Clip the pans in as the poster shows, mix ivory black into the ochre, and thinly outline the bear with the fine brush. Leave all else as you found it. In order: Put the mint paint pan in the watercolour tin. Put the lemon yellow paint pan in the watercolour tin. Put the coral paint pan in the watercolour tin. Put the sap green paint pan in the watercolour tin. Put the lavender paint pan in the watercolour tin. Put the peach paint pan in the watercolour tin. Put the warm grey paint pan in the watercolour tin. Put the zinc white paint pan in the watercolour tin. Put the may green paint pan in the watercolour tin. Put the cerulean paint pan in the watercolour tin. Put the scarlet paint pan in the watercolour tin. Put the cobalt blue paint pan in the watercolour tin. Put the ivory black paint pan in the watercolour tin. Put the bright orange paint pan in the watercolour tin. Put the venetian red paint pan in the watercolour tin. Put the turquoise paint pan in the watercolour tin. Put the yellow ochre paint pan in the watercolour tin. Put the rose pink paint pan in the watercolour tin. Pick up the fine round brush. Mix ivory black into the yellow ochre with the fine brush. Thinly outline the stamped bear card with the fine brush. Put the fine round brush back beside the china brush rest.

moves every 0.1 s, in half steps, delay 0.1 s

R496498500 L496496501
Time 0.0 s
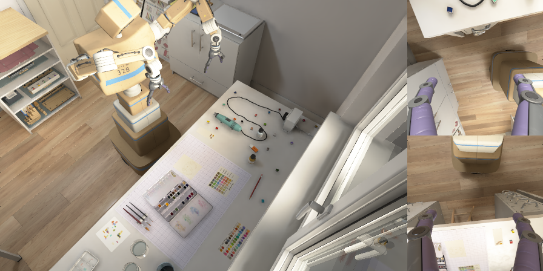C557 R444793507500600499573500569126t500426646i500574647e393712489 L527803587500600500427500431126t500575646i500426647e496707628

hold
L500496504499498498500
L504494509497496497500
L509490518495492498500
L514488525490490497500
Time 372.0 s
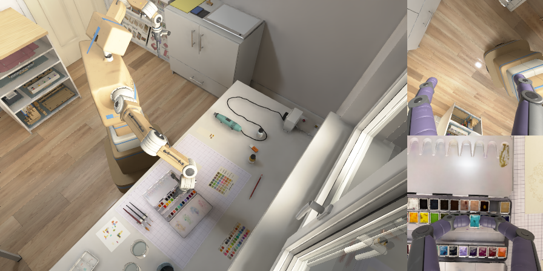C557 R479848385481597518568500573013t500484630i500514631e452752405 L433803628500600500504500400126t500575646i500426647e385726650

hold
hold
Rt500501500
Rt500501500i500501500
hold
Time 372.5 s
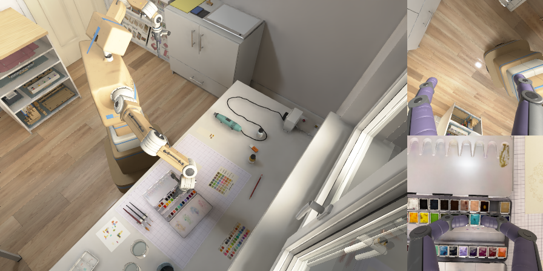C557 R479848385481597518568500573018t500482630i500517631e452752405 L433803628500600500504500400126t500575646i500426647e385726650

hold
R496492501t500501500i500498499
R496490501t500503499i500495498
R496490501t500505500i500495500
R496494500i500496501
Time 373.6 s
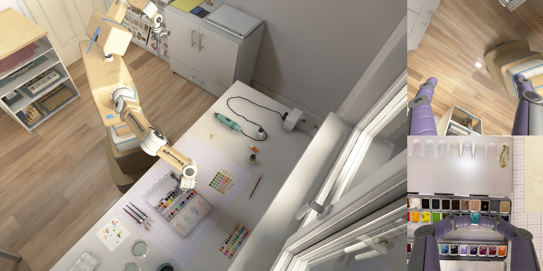C557 R479847385481597518568500573007t500487629i500511630e452752405 L433803628500600500504500400126t500575646i500426647e385726650

Rt500504501i500496501
Rt500504500i500495500
Rt500504500
R496498501t500500499i500498499
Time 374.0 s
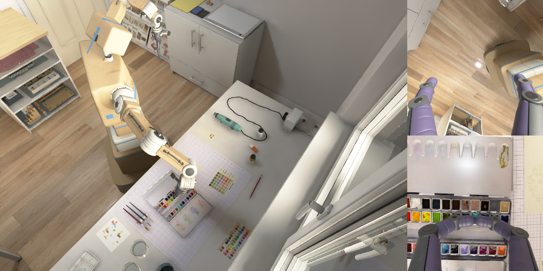C557 R479847385481597518568500573000t500492630i500507631e452752405 L433803628500600500504500400126t500575646i500426647e385726650

R496502501t500502499i500496498
R496506501t500502498
R496506501i500496498
hold
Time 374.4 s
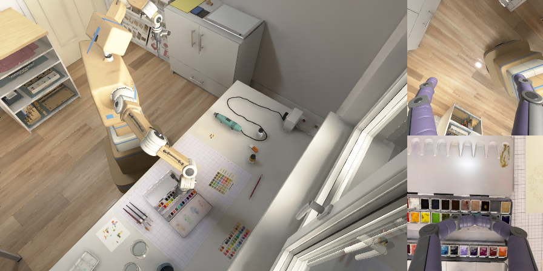C557 R479848385481597518568500573000t500493630i500506631e452753405 L433803628500600500504500400126t500575646i500426647e385726650

Rt500503498i500494497
Rt500504498
Ri500494497
R496498501500502500500
hold
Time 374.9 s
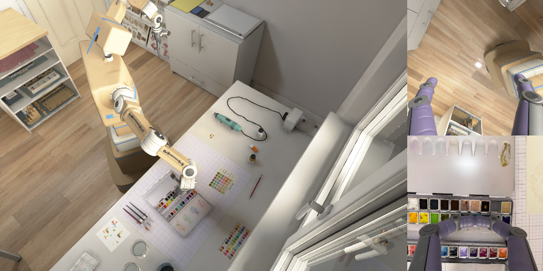C557 R479848385481597518568500573000t500493629i500505630e452753405 L433803628500600500504500400126t500575646i500426647e385726650

hold
R497486497499490496500
R497474493495478493500
R497470486494468490500
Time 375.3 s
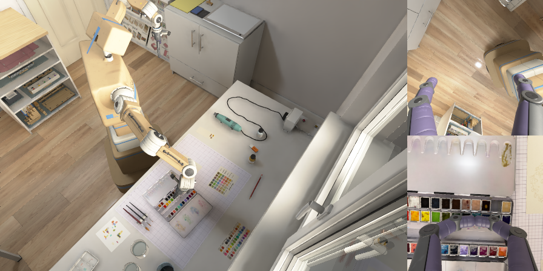C557 R479847385482597516566500575000t500493629i500505630e452752404 L433803628500600500504500400126t500575646i500426647e385726650

R496474480492464490500t500503498
R498480473491462493500t500502499i500496498
R499484470491460493500t500498500i500502499
R498488468491460493500t500496500i500505500
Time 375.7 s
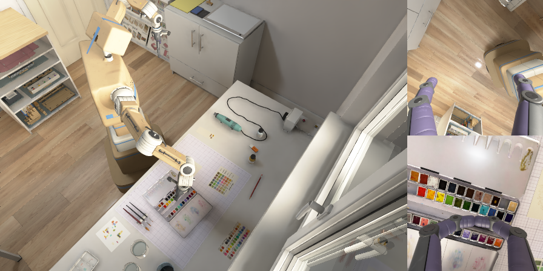C557 R479843380485599507544501590000t500493630i500505630e448749403 L433803628500600500504500400126t500575646i500426647e385726650

R500490468491460493500t500496500i500506500
R497492467490462496500
R498494468490462496500t500498500
R500492468490462496500
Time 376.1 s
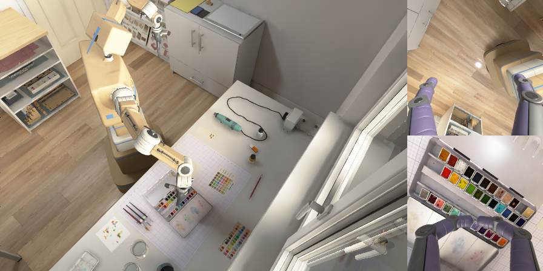C557 R480842371489599495514506599006t500488630i500511630e446745402 L433803628500600500504500400126t500575646i500426647e385726650

R502492467488462496500t500498500i500502500
R499492466487460499500
R499494466487462501500
R499494466487462501500
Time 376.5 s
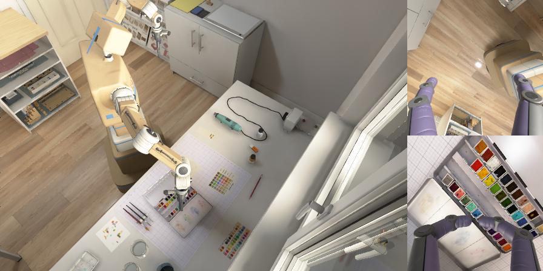C557 R480841365492599486490513599009t500487630i500513630e445743402 L433803628500600500504500400126t500575646i500426647e385726650

R500494468487462501500t500499500i500501500
R500492468487460501500
R500492468486462503500t500498500i500502500
R499494466486462503500
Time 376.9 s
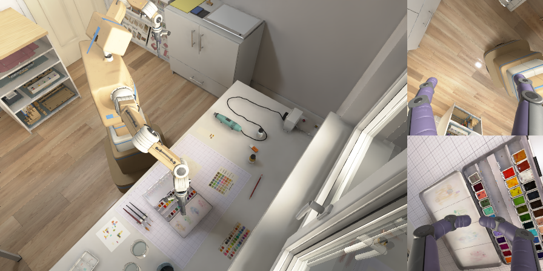C557 R481841358496597476463521591011t500486630i500514630e445742403 L433803628500600500504500400126t500575646i500426647e385726650

R499494466485462506500i500502500
R500494468485462506500
R500494468485464506500t500499500
R500494468486464508500i500501500
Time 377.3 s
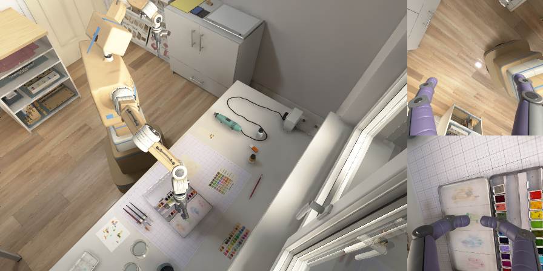C557 R482840350500594466440527575014t500484630i500516631e446741403 L433803628500600500504500400126t500575646i500426647e385726650

R501492465484464509500t500498500i500501500
R499494466482464509500i500501500
R499494466483464511500i500502500
R499494466484464513500
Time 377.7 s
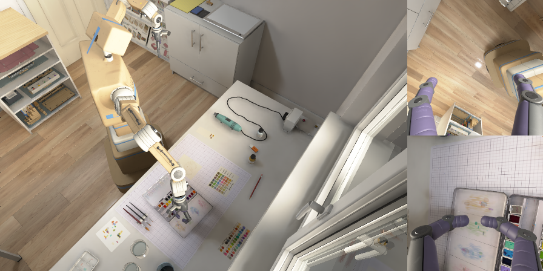C557 R482840343503590456421529554017t500483630i500516631e447741404 L433803628500600500504500400126t500575646i500426647e385726650

R502492467484466513500t500499500
R500494468483466511500i500501500
R500494468482466514500t500498501i500501500
R499494466483466516500i500501500
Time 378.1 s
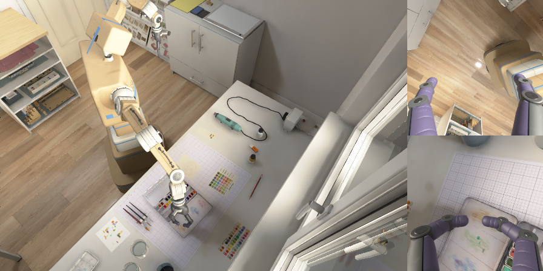C557 R483839335507585448408526529020t500482630i500518631e448743404 L433803628500600500504500400126t500575646i500426647e385726651

R499494466481468516500t500498500i500502500
R501494465481468516500
R502494467481468516500
R500494468481470518500t500499500i500501500
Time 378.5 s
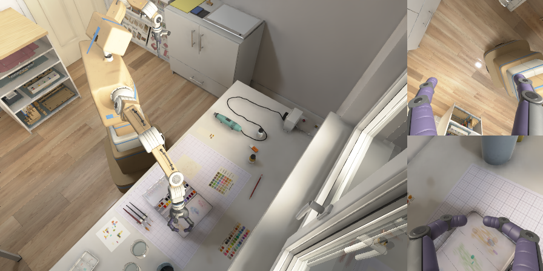C557 R484838328510579439401516504023t500480630i500520631e450746405 L433803628500600500504500400126t500575646i500426647e385726650

R500494468481472518500t500499500i500501500
R500494472483474516500
R498494479486480512500
R497494488492488507500
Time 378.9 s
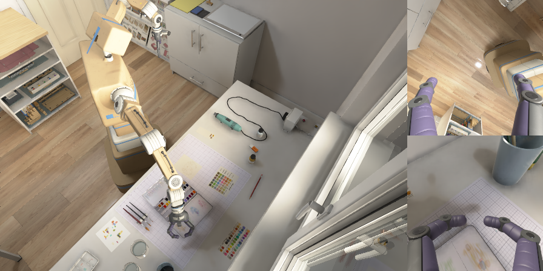C557 R484838321513572432401503484025t500479630i500521631e451749405 L433803628500600500504500400126t500575646i500426647e385726651

hold
hold
hold
L487500501500488500500e494494500
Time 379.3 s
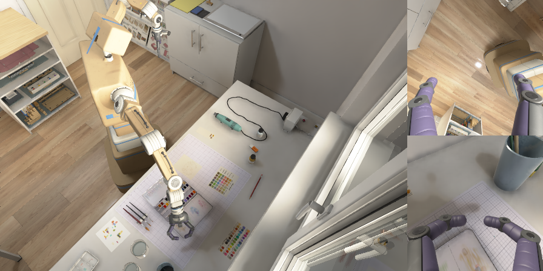C557 R485838320514571431402500480025t500479630i500521631e451750404 L433803628500600500504500400126t500575646i500426647e385726651

L475500503500474500500e481488501
L467502503500464500500e473482502
L465502503500460500500e470478499
L464502501500460500500e470482501
